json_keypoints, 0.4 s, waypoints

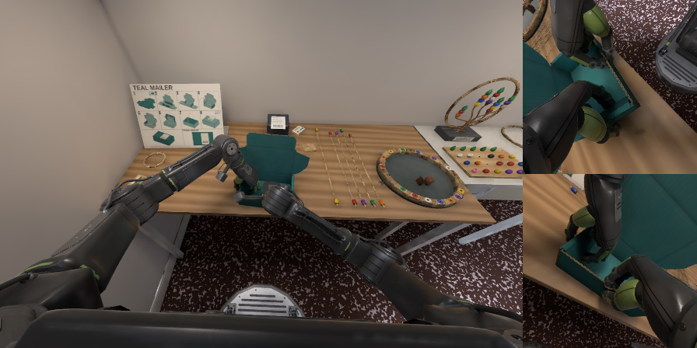R 438 -7 845, 3 6 -100, 100 -2 2, 0, tips 15 39 124, 23 51 124, 5 49 124, -10 43 56, -22 42 51. L 503 89 830, 4 29 -96, 10 95 29, 37, tips 16 -24 124, 24 -75 125, 6 -76 125, -10 -40 66, -21 -39 60. Base. Head 2 50. Camera 97 1 1418, 64 2 -77, 4 -100 0
{"right": {"points": [435.4, -13.9, 964.6, 428.4, -6.8, 844.6, 448.4, -7.1, 845.1], "thumb": [15.1, 38.7, 123.6], "index": [23.0, 51.1, 124.2], "middle": [5.3, 49.5, 124.4], "ring": [-9.9, 42.9, 56.0], "little": [-21.9, 42.1, 50.7]}, "left": {"points": [497.6, 54.5, 945.0, 505.5, 115.9, 838.3, 499.6, 61.8, 821.9], "thumb": [15.6, -23.9, 124.1], "index": [24.0, -75.2, 125.2], "middle": [6.4, -76.2, 125.2], "ring": [-9.7, -40.0, 66.3], "little": [-21.3, -39.2, 59.6]}, "base": [0.0, 0.0, 0.000], "head": [0.036, 0.874]}

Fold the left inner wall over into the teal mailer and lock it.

{"right": {"points": [435.4, -12.8, 954.6, 427.2, -6.1, 834.6, 447.2, -6.4, 834.9], "thumb": [19.1, 70.0, 107.0], "index": [20.1, 38.3, 118.3], "middle": [4.9, 34.7, 116.0], "ring": [-10.0, 43.2, 55.9], "little": [-21.6, 42.2, 50.6]}, "left": {"points": [498.6, 61.7, 943.5, 506.6, 122.2, 836.5, 500.8, 69.5, 820.6], "thumb": [14.7, -20.9, 124.5], "index": [23.4, -71.0, 125.1], "middle": [6.4, -72.4, 124.5], "ring": [-9.7, -40.0, 65.7], "little": [-20.9, -39.3, 59.2]}, "base": [0.2, 0.0, 0.000]}
